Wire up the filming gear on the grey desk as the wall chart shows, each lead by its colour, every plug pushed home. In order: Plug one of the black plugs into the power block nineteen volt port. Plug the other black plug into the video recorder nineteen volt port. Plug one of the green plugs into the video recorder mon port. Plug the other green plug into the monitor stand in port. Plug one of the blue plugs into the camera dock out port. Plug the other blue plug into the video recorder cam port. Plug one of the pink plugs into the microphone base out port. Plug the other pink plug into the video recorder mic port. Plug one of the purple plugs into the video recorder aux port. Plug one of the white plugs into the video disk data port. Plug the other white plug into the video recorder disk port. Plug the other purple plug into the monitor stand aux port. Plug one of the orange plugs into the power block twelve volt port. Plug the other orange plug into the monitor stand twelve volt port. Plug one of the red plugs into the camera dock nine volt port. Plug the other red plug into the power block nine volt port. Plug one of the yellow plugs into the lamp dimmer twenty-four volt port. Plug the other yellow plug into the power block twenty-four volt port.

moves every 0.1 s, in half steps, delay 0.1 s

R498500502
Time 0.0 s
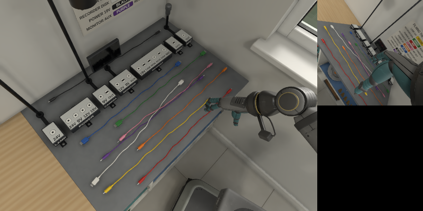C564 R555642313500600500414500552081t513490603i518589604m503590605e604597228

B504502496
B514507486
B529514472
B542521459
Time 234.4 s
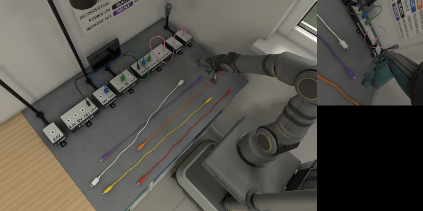C564 R562694395518597518432499573012t514522590i514556592m505536562e600597317

R502520500
hold
hold
hold
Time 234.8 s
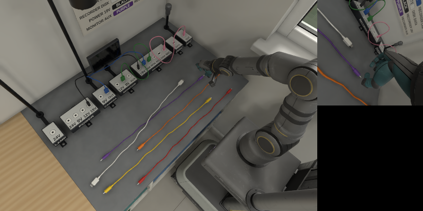C564 R563699395518597515434501575012t514522590i514556592m505536562e597598319

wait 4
R500502502
hold
hold
hold
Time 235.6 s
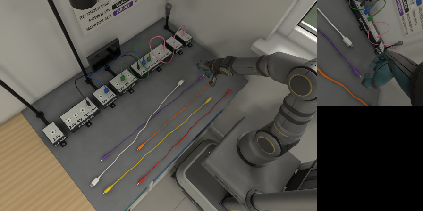C564 R563699395518597516433501575012t514522590i514556592m505536562e597598319

hold
R498516502
R496532502
R494552504500498502500
R494562504502496502500
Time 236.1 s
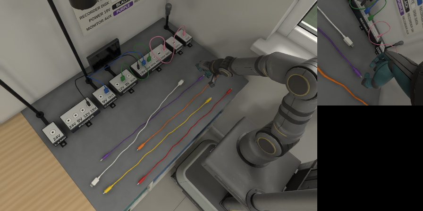C564 R562701395518597515433501575012t514522590i514556592m505536562e595598320

R498562504
R500556502502498500500
R500544502
R500532500
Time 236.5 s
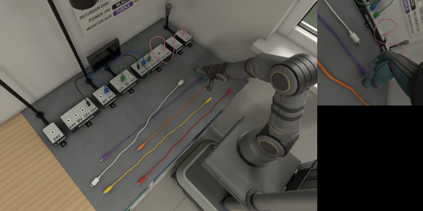C564 R562710395517597516432500574012t514522590i514556592m505536562e588602325

hold
hold
hold
hold
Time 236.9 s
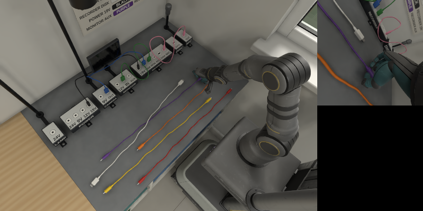C564 R562714395517597517432500574012t514522590i514556592m505536562e585604327

hold
R500500502t501505500i501495500
hold
Ri501495500
Rt500502500i500495500
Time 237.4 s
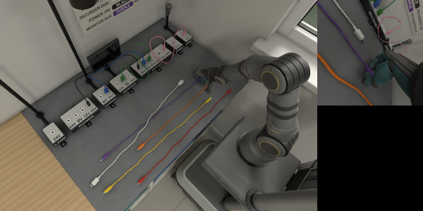C564 R562714395517597517432500574006t515526590i515553592m505536562e585604327

Rt500501500i500495500
Rt500501500i501495500
Rt500498500i500499499
Rt500501499i500498498m500500499
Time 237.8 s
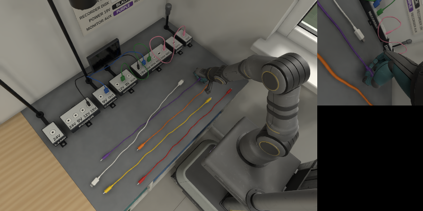C564 R562714395517597517432499574003t515527591i515548592m505536562e585604327

Rt500502498i500497498m500500497
Rt501504498
R500496500m500500497
R500492500t500504499i500497499m500500497
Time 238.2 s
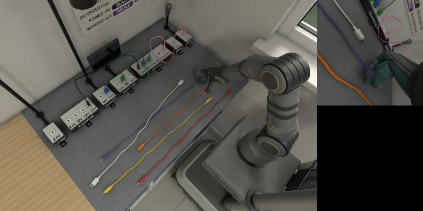C564 R562714395517597517432500574003t515527590i515548591m505537560e585604327

R500480500
R500468500i501496499m500500497
R500446502
R500422500
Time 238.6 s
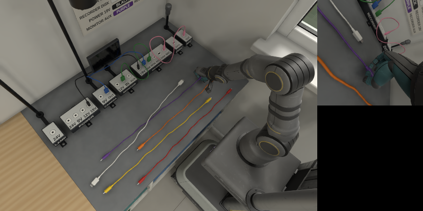C564 R562711395517597517432499574002t515527590i515548592m505537556e586603326

R500408502t501504499m500501498
R502406502
R502422502
R502444502
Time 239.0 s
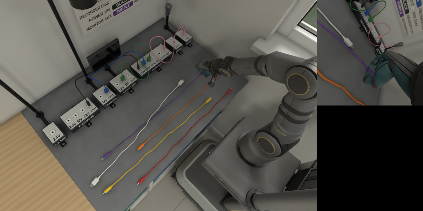C564 R562698395517597516432499574003t515527590i516548592m505538554e596598320

R500468500
hold
hold
hold
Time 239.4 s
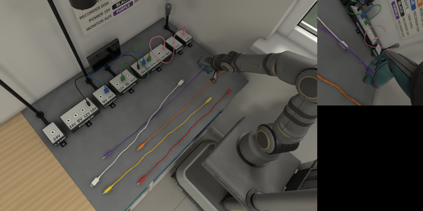C564 R562693395517597517432499574003t515527590i516548592m505538554e602597317

hold
hold
R494482504498502502500t501509496i501491494m500500501
R485464507498504506500t502517491i503484489
R471444512495512512500t503522486i505479483
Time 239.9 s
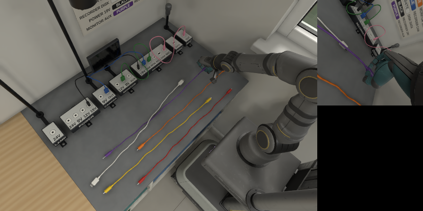C564 R562693395517597517432500574002t515528590i515547592m505538554e602597317

R459434517492518519500t503522486m500500499
R444438522490524527500t503523486i505479483m500500498
R438448523489528533500t503522486i505479483e503502512
R438462523489532537500
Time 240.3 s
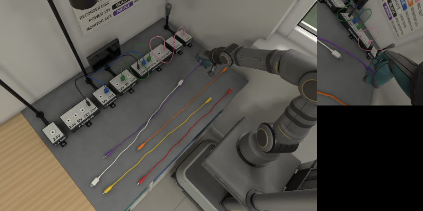C564 R556684397511599513438497579001t515529590i516547592m505538554e602596315

R444474524491534541500
R448484520493534542500
R452490518493532544500
R459494517495530544500
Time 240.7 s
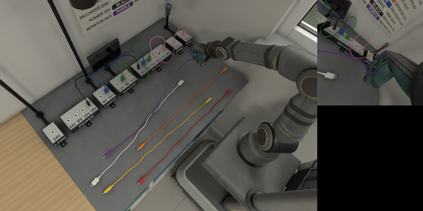C564 R547679400492599507454490588000t515529590i516547592m505538553e602597318

R461496515495530544500
R465498515497530544500
R465500513496530546500
R467500511496528546500
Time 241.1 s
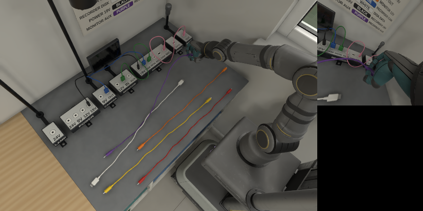C564 R540678403471596507472484595000t515529590i516547592m505538553e600598320

R469500512498528546500
R469500512498528546500
R469502512498528546500
R469504512498526546500
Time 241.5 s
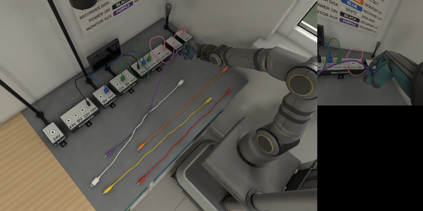C564 R534678405451586512490481598000t515529590i516547592m505538553e596598320

R469504512498526548500
R469502512498524548500
R467504511498524548500
R463504513498524548500
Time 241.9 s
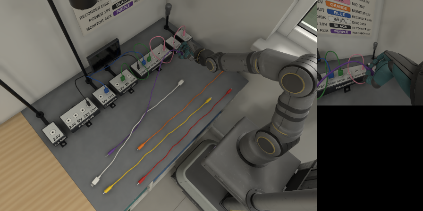C564 R529678406433572519508481598000t515529590i516547592m505538553e593600323

R461506513498522548500
R457508515498522550500
R455508516498522550500
R446512518498520550500
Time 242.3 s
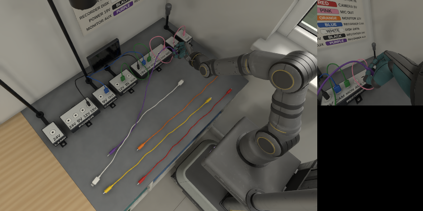C564 R523678409420554527524486596000t515529590i516547592m505538553e589603328

R440518521498520550500
R434528527498518548500
R429540533499518544500
R435554533499512532500
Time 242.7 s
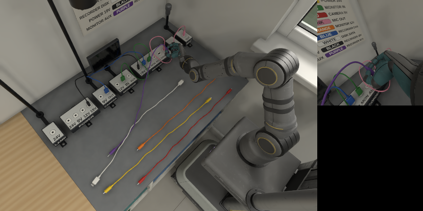C564 R514680412412532536536495593000t515529590i516547592m505538553e582609335

R445562532
R462558527
R476548520
R487530513
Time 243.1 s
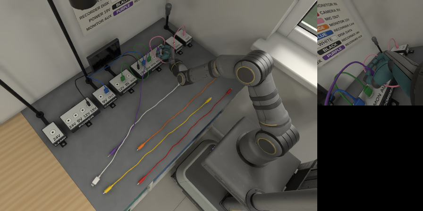C564 R505688417411520540541500591000t515529590i516547592m505538553e575621343

hold
hold
hold
hold
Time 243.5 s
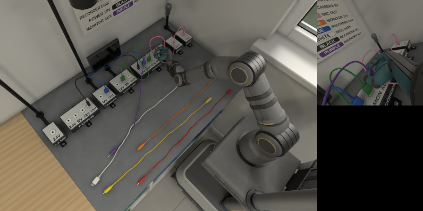C564 R503691419411520540541500591000t515529590i516547592m505538553e573624345

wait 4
R506498504501500510500
R511496507502502522500
R517496511504502530500
R517498511505502535500
